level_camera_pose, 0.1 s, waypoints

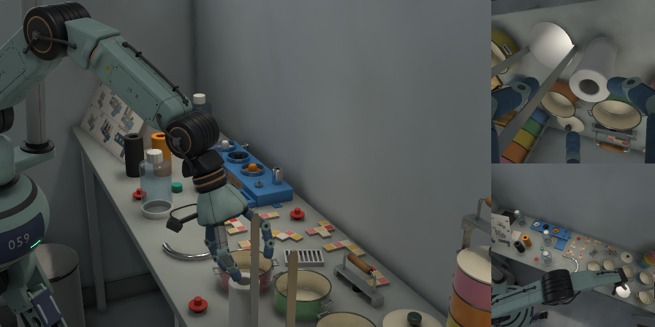R -2 608 971, 36 91 -23, 23 15 96, 83, tips 0 -50 147, 43 25 147, -43 25 147. Base. Camera 777, 0 39 92, 100 -1 0
R499652493536591477523515596083t500500500i500500500m500500500 B500500500

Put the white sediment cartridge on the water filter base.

R499652493536590477522516596083
